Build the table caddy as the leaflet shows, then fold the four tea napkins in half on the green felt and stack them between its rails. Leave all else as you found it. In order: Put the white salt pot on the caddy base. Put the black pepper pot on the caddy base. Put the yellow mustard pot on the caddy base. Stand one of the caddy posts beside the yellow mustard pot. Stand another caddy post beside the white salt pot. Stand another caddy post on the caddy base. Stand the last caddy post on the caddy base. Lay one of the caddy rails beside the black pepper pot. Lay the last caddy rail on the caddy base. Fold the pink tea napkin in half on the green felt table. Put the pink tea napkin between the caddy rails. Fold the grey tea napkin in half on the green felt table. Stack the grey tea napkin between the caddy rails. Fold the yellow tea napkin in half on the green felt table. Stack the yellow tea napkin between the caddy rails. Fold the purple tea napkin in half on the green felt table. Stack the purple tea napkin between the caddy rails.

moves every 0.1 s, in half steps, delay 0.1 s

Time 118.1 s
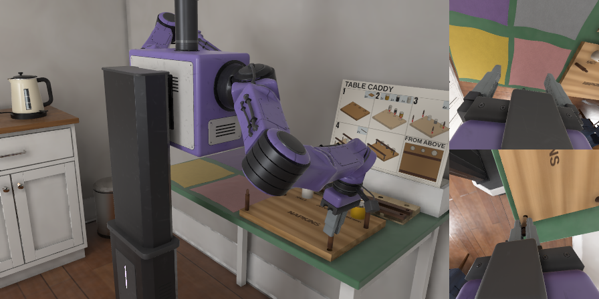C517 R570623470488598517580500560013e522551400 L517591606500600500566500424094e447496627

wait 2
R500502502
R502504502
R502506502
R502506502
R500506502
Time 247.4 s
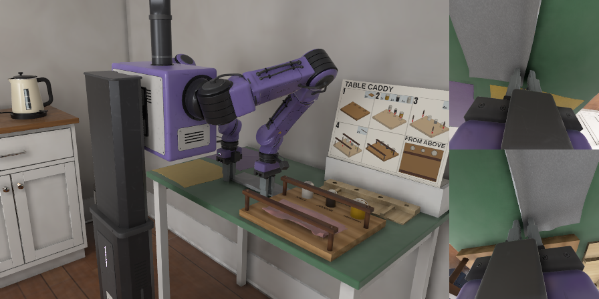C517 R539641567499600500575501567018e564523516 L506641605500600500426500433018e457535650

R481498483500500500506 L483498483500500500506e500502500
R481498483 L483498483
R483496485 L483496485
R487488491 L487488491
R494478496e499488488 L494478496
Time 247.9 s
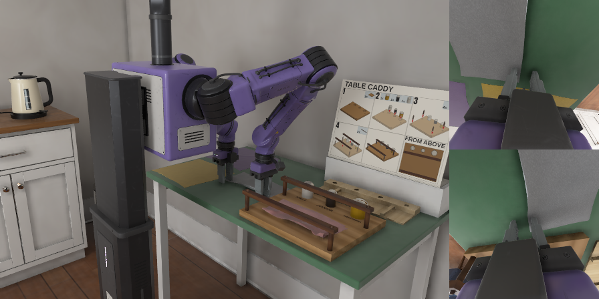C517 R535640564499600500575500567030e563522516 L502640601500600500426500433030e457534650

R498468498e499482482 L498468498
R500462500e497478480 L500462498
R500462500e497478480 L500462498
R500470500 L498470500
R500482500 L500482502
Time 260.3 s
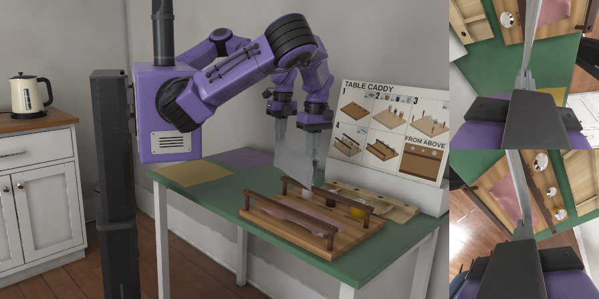C517 R569588524500600500593500537002e534504453 L550588570499600500407499463002e499509632

R593500479500474500500e524538507 L552502457500472498500e533506446
R593502479500474498500 L554502455500472500500e535512444
R591502479500472498500 L552502457500472500500
R583506480500472498500 L546504458500472498500
R569508480500472498500 L538508458500474498500
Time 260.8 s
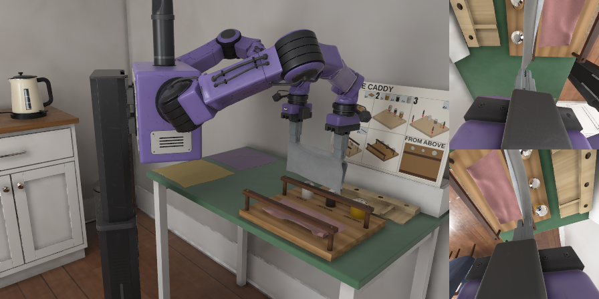C517 R589589520499600500584501555002e540512455 L562589561499600500417499445002e506510619

R549514481500480498500 L524514461500480498500
R531516480500488498500 L512518465
R511524479 L498524470
R493528478 L487528475500498500500
R481532479 L479532477
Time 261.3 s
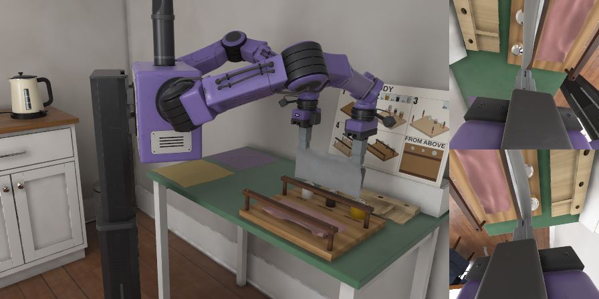C517 R599592515500600500575500566002e542517457 L567592552500600500425500434002e510512609

R475532477 L475534477
R475534475 L473534477e506512496
R473534477 L473534477
R475534477e492516468 L473534477
R475534477 L473534477
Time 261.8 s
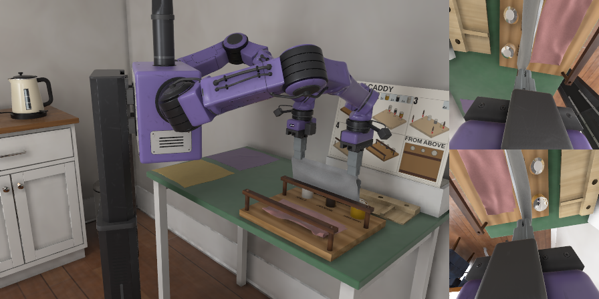C517 R594599510500600500575500566002e541518451 L562599547500600500425500434002e512514607

R473536477 L473536477
R473536477 L475536477
R475536477 L475536477
R477536479 L475536479
R477538479 L475536479
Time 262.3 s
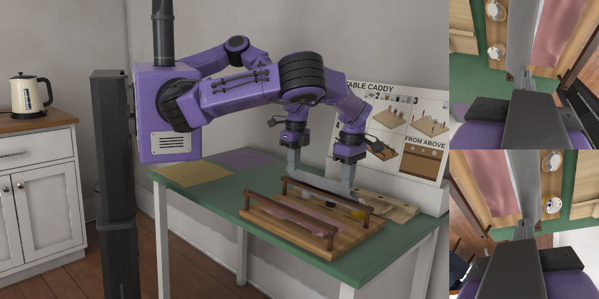C517 R589607506500600500575500566002e539521445 L557607542500600500425500434002e513516604

R475538479 L477536479
R475536479 L477536479
R475536479 L477536479
R477536479 L475536479e507516486
R477536479 L475536479
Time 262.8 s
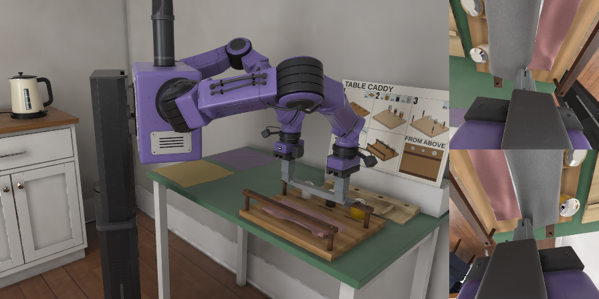C517 R584615501500600500575500566002e538524441 L551615538500600500425500434002e514518600

R477534479 L477534481
R477532479e493518480 L477534481
R477530481 L477530481
R479530481 L477528481
R479526481 L479526481
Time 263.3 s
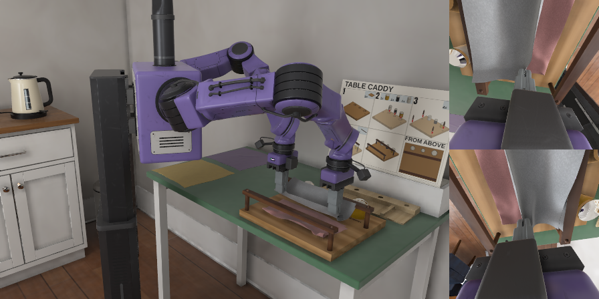C517 R579622496500600500575500566002e536527436 L546623533500600500425500434002e516521596

R479526481 L479526483
R479522483 L479524483
R479522483 L479520483
R481518483 L481518483
R481518483 L481516485
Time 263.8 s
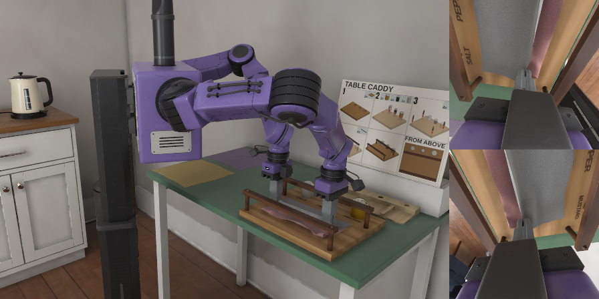C517 R574628493500600500575500566002e535529433 L542628529500600500425500434002e516523591

R485514487 L483514487e502510492
R487512489 L485512489
R489508491 L489508491
R492504492 L494506492
R496502496 L496502496
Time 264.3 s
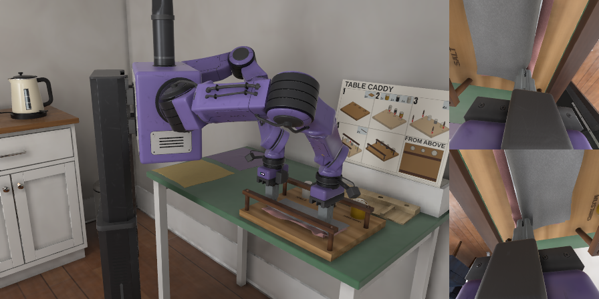C517 R571631489500600500575500566002e533530430 L539631526500600500425500434002e516525589

hold
hold
hold
hold
hold
